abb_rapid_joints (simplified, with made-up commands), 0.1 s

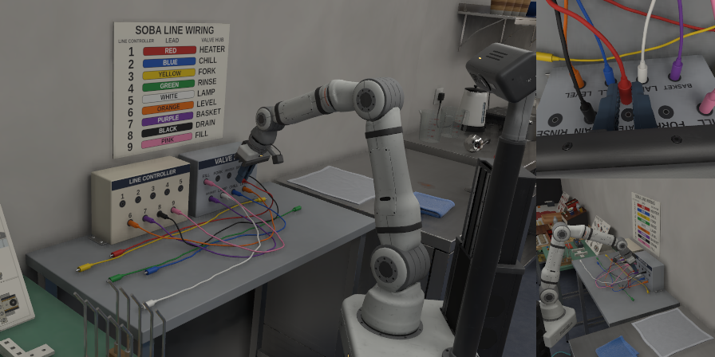R joints 46 14 102 3 40 -8, 464 -408 118, 31 -27 -91, 65 76 0, 13. Torso joints 370. Base. Camera 436 1271 681, -3 -95 -32, -100 0 9
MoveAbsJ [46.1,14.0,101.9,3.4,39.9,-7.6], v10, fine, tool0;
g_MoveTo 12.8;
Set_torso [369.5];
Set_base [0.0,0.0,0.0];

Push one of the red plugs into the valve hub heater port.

MoveAbsJ [45.9,14.9,100.6,3.2,40.3,-7.2], v60, fine, tool0;
g_MoveTo 0.0;
Set_base [0.0,-0.1,0.0];
